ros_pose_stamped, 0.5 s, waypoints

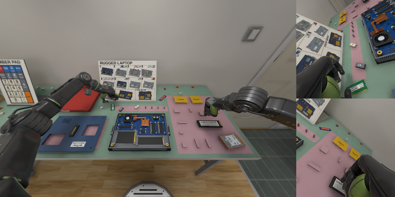R 431 -302 913, -3 -1 -100, 100 -1 -3, 0, tips 21 44 80, 17 48 125, 6 43 75, -10 41 66, -22 38 60. L 604 255 837, -1 0 -100, -37 93 0, 22, tips 16 -20 106, 17 -72 107, 6 -43 74, -10 -40 66, -22 -39 59. Base. Head 0 42. Camera 106 0 1319, 74 0 -67, 0 -100 0
right_pose: {position: {x: 0.4306, y: -0.3023, z: 0.9131}, orientation: {x: -0.710, y: -0.704, z: 0.014, w: 0.008}}
right_gripper: {position: 0.0000}
right_thumb: {thumb_x: 0.0210, thumb_y: 0.0442, thumb_z: 0.0804}
right_index: {index_x: 0.0171, index_y: 0.0481, index_z: 0.1246}
right_middle: {middle_x: 0.0061, middle_y: 0.0434, middle_z: 0.0746}
right_ring: {ring_x: -0.0100, ring_y: 0.0406, ring_z: 0.0658}
right_little: {little_x: -0.0219, little_y: 0.0383, little_z: 0.0598}
left_pose: {position: {x: 0.6042, y: 0.2546, z: 0.8372}, orientation: {x: 0.188, y: -0.982, z: -0.001, w: 0.006}}
left_gripper: {position: 0.0224}
left_thumb: {thumb_x: 0.0161, thumb_y: -0.0202, thumb_z: 0.1064}
left_index: {index_x: 0.0167, index_y: -0.0716, index_z: 0.1073}
left_middle: {middle_x: 0.0063, middle_y: -0.0435, middle_z: 0.0743}
left_ring: {ring_x: -0.0098, ring_y: -0.0402, ring_z: 0.0660}
left_little: {little_x: -0.0216, little_y: -0.0392, little_z: 0.0593}
base: {forward: 0.0000, left: 0.0000, turn_left: 0.000}
head: {pan: 0.000, tilt: 0.734}

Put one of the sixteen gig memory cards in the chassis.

right_pose: {position: {x: 0.4305, y: -0.3028, z: 0.9129}, orientation: {x: -0.710, y: -0.704, z: 0.013, w: 0.008}}
right_thumb: {thumb_x: 0.0211, thumb_y: 0.0444, thumb_z: 0.0799}
right_index: {index_x: 0.0170, index_y: 0.0479, index_z: 0.1248}
right_middle: {middle_x: 0.0061, middle_y: 0.0432, middle_z: 0.0748}
right_ring: {ring_x: -0.0101, ring_y: 0.0402, ring_z: 0.0664}
right_little: {little_x: -0.0218, little_y: 0.0382, little_z: 0.0603}
left_pose: {position: {x: 0.6089, y: 0.2663, z: 0.8125}, orientation: {x: 0.131, y: -0.991, z: -0.005, w: 0.003}}
left_gripper: {position: 0.0230}
left_thumb: {thumb_x: 0.0170, thumb_y: -0.0204, thumb_z: 0.1065}
left_index: {index_x: 0.0166, index_y: -0.0731, index_z: 0.1075}
left_middle: {middle_x: 0.0063, middle_y: -0.0435, middle_z: 0.0747}
left_ring: {ring_x: -0.0099, ring_y: -0.0402, ring_z: 0.0665}
left_little: {little_x: -0.0215, little_y: -0.0392, little_z: 0.0601}
base: {forward: -0.0001, left: 0.0000, turn_left: 0.000}
